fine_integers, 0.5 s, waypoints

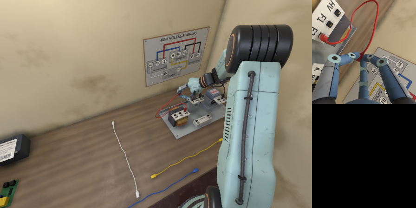R 493 -299 198, 62 35 -70, 74 3 67, 4, tips 0 -20 145, 3 2 146, -7 2 147. Base. Head -33 45. Camera 39 165 742, 59 -39 -71, -55 -83 0
49328,-29933,19751,17154,20470,10533,446,0,-2038,14463,252,204,14565,-672,218,14725,0,0,0,-5840,7892

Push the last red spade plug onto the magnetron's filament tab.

46709,-34937,20755,20430,16410,11766,3402,0,492,13043,-3050,-1715,11246,3067,-1800,11177,-5,-9,0,-5823,7892
